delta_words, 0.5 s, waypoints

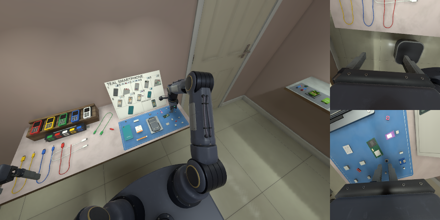R 56 701 588, 0 100 0, -20 0 98, 17. L -571 511 55, 0 100 0, 92 0 40, 110. Base. Head -24 50. Camera 736, 0 77 64, 100 0 0

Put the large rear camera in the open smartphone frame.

R left 6 down 6 away 4 cw 10 L right 0 B500500500
